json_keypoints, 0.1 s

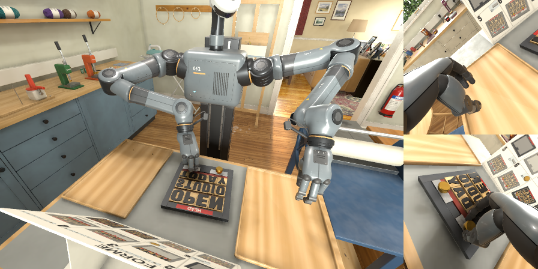R 440 17 45, -9 -5 -99, 86 49 -10, 19, tips 17 29 123, 25 64 125, 6 65 124, -13 42 57. L 513 387 113, 0 0 -100, -100 1 0, 39, tips 16 -18 124, 26 -74 125, 6 -74 125, -13 -40 66. Base. Camera 945 200 538, -80 -23 -55, -29 96 2
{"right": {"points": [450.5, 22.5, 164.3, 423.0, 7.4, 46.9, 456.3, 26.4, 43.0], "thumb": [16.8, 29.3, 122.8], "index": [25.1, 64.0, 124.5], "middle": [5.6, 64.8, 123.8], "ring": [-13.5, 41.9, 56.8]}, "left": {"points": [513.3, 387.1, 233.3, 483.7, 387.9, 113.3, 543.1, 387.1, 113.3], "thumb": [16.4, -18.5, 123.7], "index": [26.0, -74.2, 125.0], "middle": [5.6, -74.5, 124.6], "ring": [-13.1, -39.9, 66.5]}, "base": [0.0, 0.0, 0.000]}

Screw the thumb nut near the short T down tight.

{"right": {"points": [453.4, 16.8, 164.3, 430.0, 16.7, 46.0, 453.5, 16.5, 43.7], "thumb": [18.5, 42.0, 119.0], "index": [24.1, 57.6, 122.9], "middle": [5.6, 59.3, 121.7], "ring": [-13.2, 41.1, 57.2]}, "left": {"points": [513.3, 387.3, 233.4, 483.9, 388.1, 113.3, 543.0, 387.3, 113.4], "thumb": [16.5, -18.6, 123.7], "index": [25.7, -73.9, 125.0], "middle": [5.6, -74.3, 124.6], "ring": [-13.3, -39.9, 66.1]}, "base": [0.0, 0.0, -0.001]}
